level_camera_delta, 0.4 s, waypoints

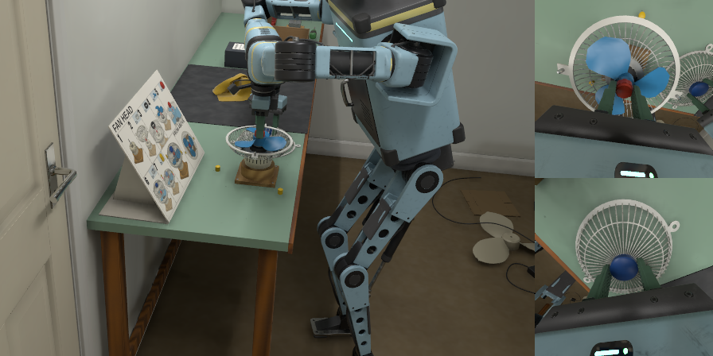R 52 937 2027, 0 100 1, -93 0 37, 45. L 29 842 1807, 0 100 0, 9 0 100, 27. Base. Camera 991, 3 48 88, 100 -6 0

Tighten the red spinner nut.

R500500500499500500490 L499500502500599500475 B500500500
